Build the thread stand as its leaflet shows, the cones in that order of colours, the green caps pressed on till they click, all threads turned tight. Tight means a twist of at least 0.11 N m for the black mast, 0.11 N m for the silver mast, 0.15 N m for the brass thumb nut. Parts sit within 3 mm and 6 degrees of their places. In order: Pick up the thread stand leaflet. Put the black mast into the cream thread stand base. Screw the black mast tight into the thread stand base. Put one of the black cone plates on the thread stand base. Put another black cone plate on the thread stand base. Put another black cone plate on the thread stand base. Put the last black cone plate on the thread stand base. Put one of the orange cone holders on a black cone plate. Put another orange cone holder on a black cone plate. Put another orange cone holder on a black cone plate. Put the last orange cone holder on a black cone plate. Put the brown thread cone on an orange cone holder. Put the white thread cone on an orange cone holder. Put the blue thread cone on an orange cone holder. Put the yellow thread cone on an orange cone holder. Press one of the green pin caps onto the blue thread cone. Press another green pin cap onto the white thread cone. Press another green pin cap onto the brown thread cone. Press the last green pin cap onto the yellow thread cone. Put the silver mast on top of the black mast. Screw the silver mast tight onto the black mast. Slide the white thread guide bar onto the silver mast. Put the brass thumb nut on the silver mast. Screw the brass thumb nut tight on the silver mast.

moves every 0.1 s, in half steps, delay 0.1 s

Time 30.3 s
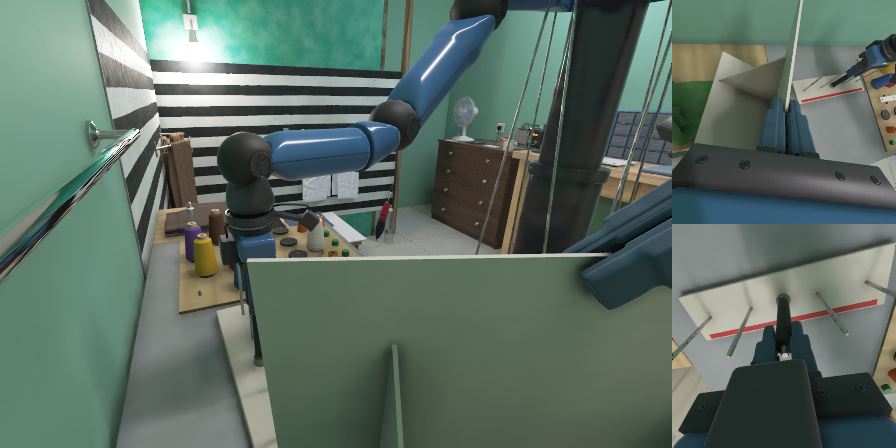C521 R469581365499600500459499591019e528514419 L535525292428569510496482598007e620521344

R502498501500578500500
R502498501500592500500
R502498501499594502500
R502498501499596502500
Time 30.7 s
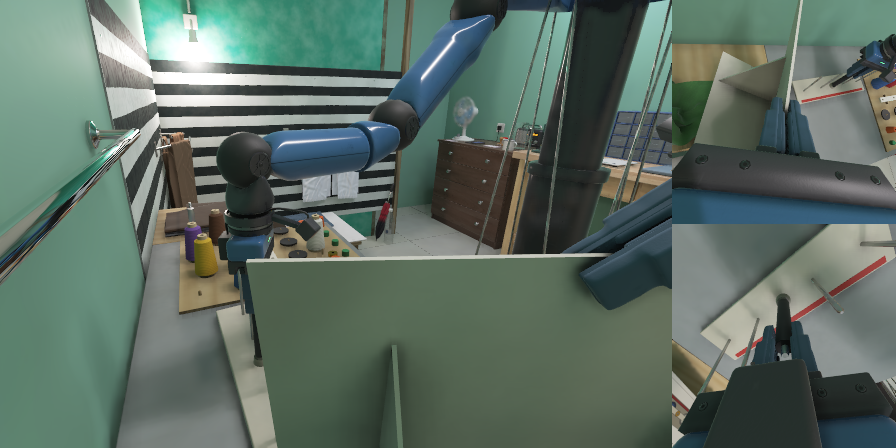C521 R469581365500600501508499600019e528514419 L535526292428569510496482598007e620521344

R500498500500596500500
R500498500499596502500
R502498501499596502500
R500500500500596500500
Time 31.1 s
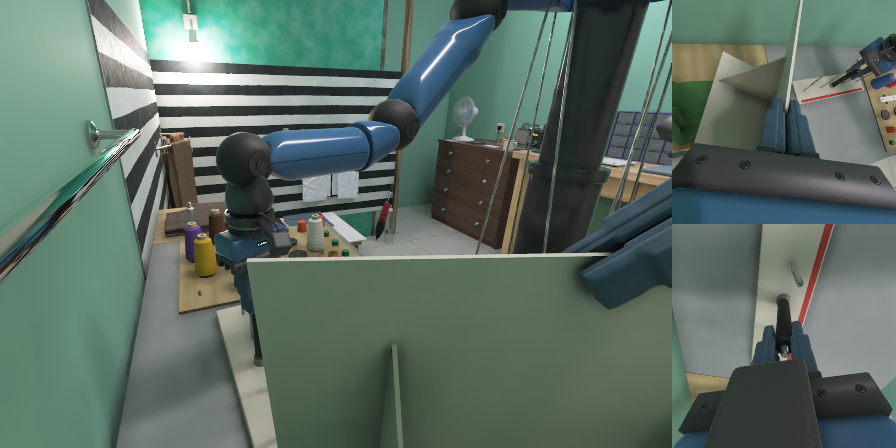C521 R469581365500600500573500568019e527514419 L535525292428569510496482598007e620521344

R500500500500596500500
R502500501499596502500
R500500500499594502500
R500500500500594500500
